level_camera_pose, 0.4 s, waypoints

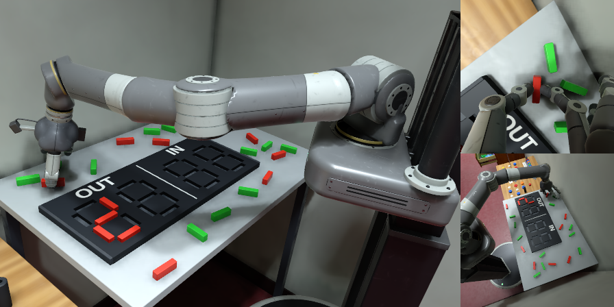R -395 606 891, -18 98 1, -27 -6 96, 10, tips 0 -19 176, 30 116 164, 0 15 178, -30 117 164. Camera 1439, 5 48 88, 99 -11 0
R401651473482598501473494596010t500500500i500500500m500500500r500500500

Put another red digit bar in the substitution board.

R404643470482598498467495594000t500512495i500487509m500482492r500487509
